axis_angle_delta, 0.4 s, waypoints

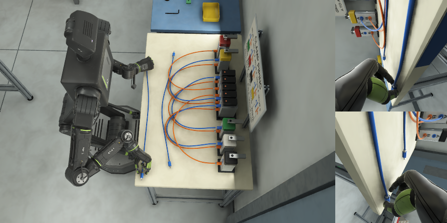R 272 -413 17, -9 -79 -61, 99 1 -16, 14, tips 15 27 125, 15 68 126, 6 44 74, -10 40 66, -21 39 59. L 256 276 12, -5 79 -61, -99 -10 -5, 5, tips 14 -28 125, 17 -52 125, 6 -43 67, -9 -40 59, -21 -39 54. Base. Camera 441 -787 1607, -3 42 -91, 100 4 -1

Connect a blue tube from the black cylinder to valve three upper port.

right position: -0.1 -1.0 -0.4; rotation: 0.03 -1.00 0.00 10.3; gripper: 0.5; thumb: 0.0 0.6 0.0; index: 0.0 -0.6 0.0; middle: 0.0 -0.1 0.0; ring: 0.0 0.0 0.0; little: -0.1 0.0 0.0
left position: 0.1 0.0 -0.1; rotation: -0.37 -0.01 -0.93 0.1; gripper: 0.0; thumb: 0.2 -1.7 -0.4; index: 0.2 1.0 -0.4; middle: 0.0 -0.1 -0.4; ring: -0.1 -0.2 -0.2; little: 0.0 -0.2 -0.3
base: 0.0 0.0 0.0
